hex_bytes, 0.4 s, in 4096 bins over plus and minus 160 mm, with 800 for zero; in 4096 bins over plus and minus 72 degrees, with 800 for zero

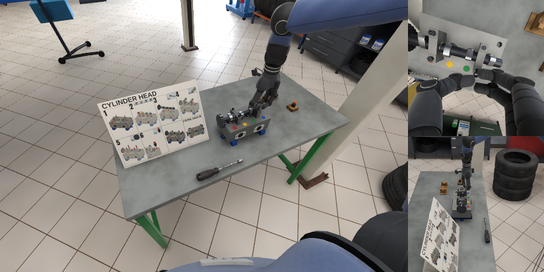R 259 547 648, 0 100 -1, 80 0 60, 0, tips 0 -13 159, 15 12 160, -15 7 158. Base. Head -12 49. Camera 1540, 0 76 65, 100 0 0

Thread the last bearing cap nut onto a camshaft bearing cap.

80581A80E80380A7FBFFF800800800800800800800800800800800800800800
